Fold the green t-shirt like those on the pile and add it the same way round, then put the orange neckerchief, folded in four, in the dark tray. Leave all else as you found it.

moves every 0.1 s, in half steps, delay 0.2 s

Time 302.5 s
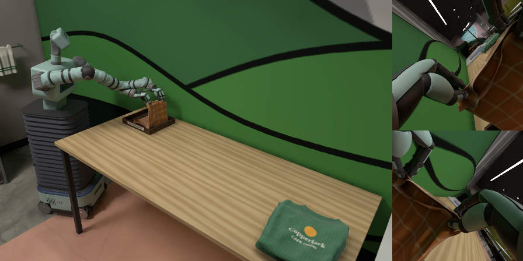C527 R427711751555580477574440468000t514533605i517546604m505543606e336650728 L447713776545580461439559553000t513471605i518459605m503462605e348704832

R476526516505500513500 L476526516508500510500
R476526516504500511500 L476524516508502510500
R476526516506500510500 L478524515508502510500
R478526515506500510500 L478524515510500509500
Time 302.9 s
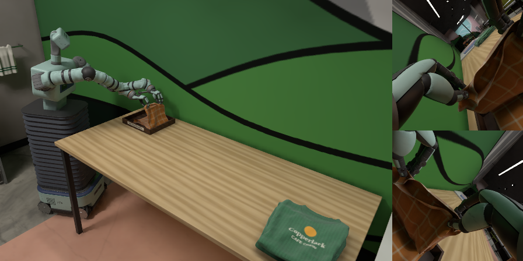C527 R422718755547586479579449466000t514533605i517546604m505543606e336652729 L443720779539586466435552556000t513471605i518459605m503462605e346708835

R477526513505500513500e504522494 L480524514511500511500
R479524512507498517500e503518492 L480522514511502513500
R481522512507498517500e503516497 L481522512511502513500
R479520512506498515500 L481520512511502513500
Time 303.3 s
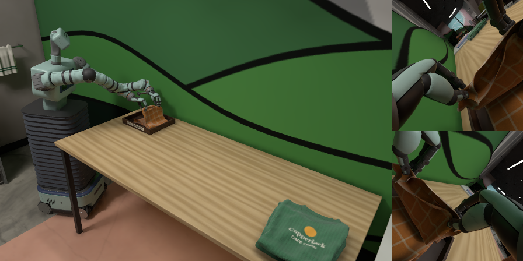C527 R417726759537592484584460465000t514533605i517546604m505543606e337655728 L438727783530591473432540561000t513471605i518459605m503462605e344712838

R482520514508498514500 L483518511511502511500
R483518511507498512500 L485516510511504511500
R482516509504498511500 L485514510508502510500
R484514508504498511500 L486510508507502508500e500500494
